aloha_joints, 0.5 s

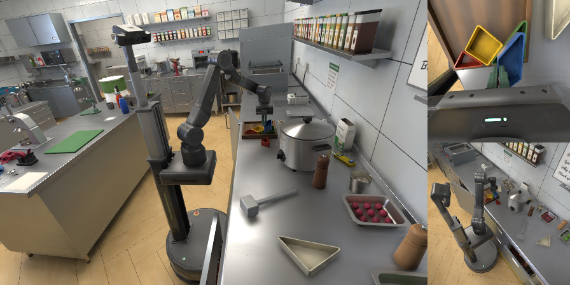R joints -44 42 79 0 59 -42, 488 329 115, 0 0 -100, 100 -6 0, 3. Torso joints 537. Base. Camera 398 -993 715, -18 86 -48, 98 14 -11
[-0.776, 0.740, 1.376, -0.002, 1.029, -0.737, 0.03, 0.537, 0.000, 0.000, 0.000]

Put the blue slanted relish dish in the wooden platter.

[-0.880, 0.923, 1.039, 0.000, 1.181, -0.668, 0.00, 0.537, 0.000, 0.000, 0.000]
